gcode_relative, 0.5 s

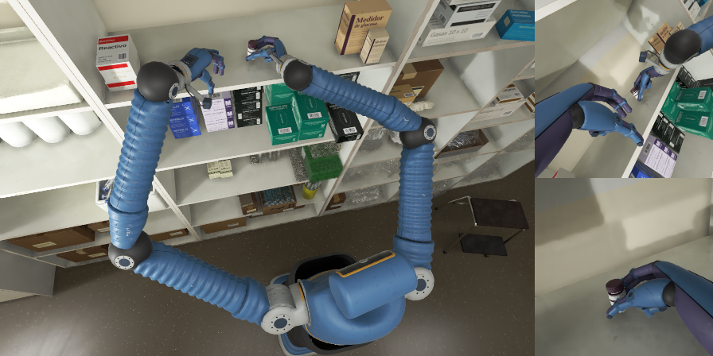R 802 176 1715, 55 71 -45, 82 -55 13, 29, tips 14 21 145, 24 65 142, 6 65 142, -9 35 58. L 619 320 1791, 35 -24 -90, -74 52 -43, 46, tips 14 -11 144, 24 -72 143, 6 -72 142, -9 -31 70. Camera -21 311 2400, 44 -11 -89, -21 -98 2

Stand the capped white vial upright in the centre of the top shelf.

T1 G91 G1 X56.0 Y-1.8 Z-3.5 A-0.7 B0.2 C-13.5 S14.6
T2 G91 G1 X0.3 Y0.0 Z-0.1 A0.0 B0.0 C0.0 S45.9
